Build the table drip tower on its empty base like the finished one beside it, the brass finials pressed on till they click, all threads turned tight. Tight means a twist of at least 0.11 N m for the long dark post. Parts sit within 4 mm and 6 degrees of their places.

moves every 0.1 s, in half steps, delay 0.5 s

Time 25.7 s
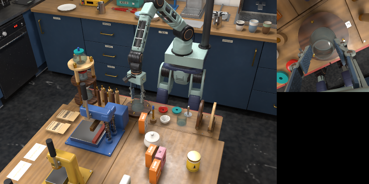C537 R491773590500600499419500558063e519647653

R519444488500502500500
R540468474500506500510
R568494452500510500500
R591514437500516500500
R602532430502520500500
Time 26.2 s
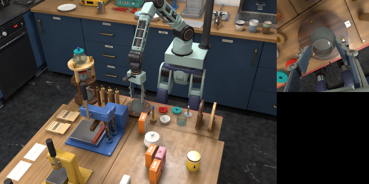C537 R491768590500600499419500558064e522644655

R602542430502522500500
R596548433500520500500e526532435
R589552438498518500500
R568550452498512498500
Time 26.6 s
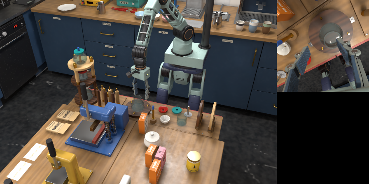C537 R500763585500600499421501562074e526642653

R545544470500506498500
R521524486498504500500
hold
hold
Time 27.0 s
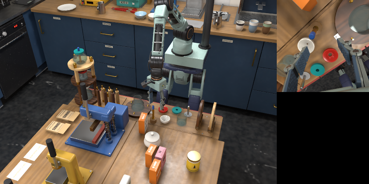C537 R521771569499600500432499573074e533648638

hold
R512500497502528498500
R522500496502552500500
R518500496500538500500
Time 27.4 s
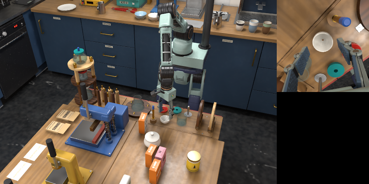C537 R532780562500600500437500578074e537654629

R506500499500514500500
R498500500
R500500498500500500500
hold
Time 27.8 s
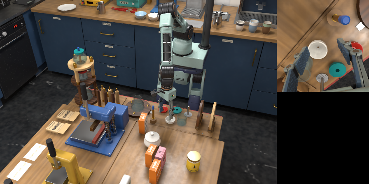C537 R533780561500600500444500583074e538653629

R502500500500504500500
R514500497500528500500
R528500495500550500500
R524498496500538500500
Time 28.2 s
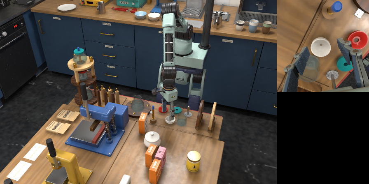C537 R535780561500600500459500591074e541653628

R508498497500514500500
R498500500
R498502500500500500500
R500504500
